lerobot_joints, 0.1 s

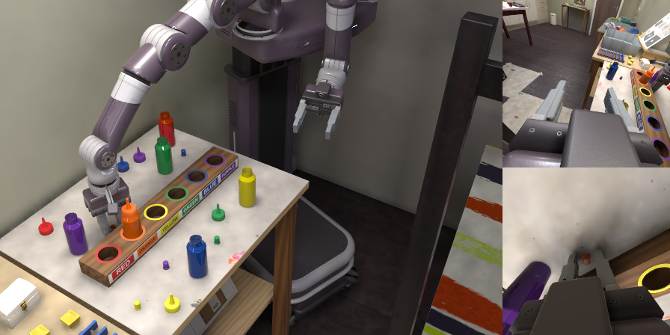R joints 79 87 10 39 -1 45 106, 159 -709 17, -1 0 -100, 7 100 0, 31. L joints -56 57 20 108 -2 -80 0, 347 -249 212, 52 -82 -26, -84 -54 1, 68. Torso joints 833. Base. Camera 1171 -1065 997, -62 48 -62, 61 79 0
{"right_j1.pos": 79.0, "right_j2.pos": 87.1, "right_j3.pos": 9.7, "right_j4.pos": 38.6, "right_j5.pos": -0.7, "right_j6.pos": 44.6, "right_j7.pos": 105.6, "right_grip.pos": 33, "left_j1.pos": -56.0, "left_j2.pos": 56.9, "left_j3.pos": 20.3, "left_j4.pos": 108.0, "left_j5.pos": -1.6, "left_j6.pos": -80.3, "left_j7.pos": 0.3, "left_grip.pos": 73, "t1.pos": 832.9, "forward.pos": 0.0, "left.pos": 0.0, "turn_left.pos": 0.0}

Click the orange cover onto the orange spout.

{"right_j1.pos": 78.9, "right_j2.pos": 87.3, "right_j3.pos": 9.7, "right_j4.pos": 38.5, "right_j5.pos": -1.2, "right_j6.pos": 44.4, "right_j7.pos": 106.1, "right_grip.pos": 3, "left_j1.pos": -56.0, "left_j2.pos": 56.9, "left_j3.pos": 20.3, "left_j4.pos": 108.0, "left_j5.pos": -1.5, "left_j6.pos": -80.3, "left_j7.pos": 0.3, "left_grip.pos": 73, "t1.pos": 833.0, "forward.pos": 0.0, "left.pos": 0.1, "turn_left.pos": 0.0}
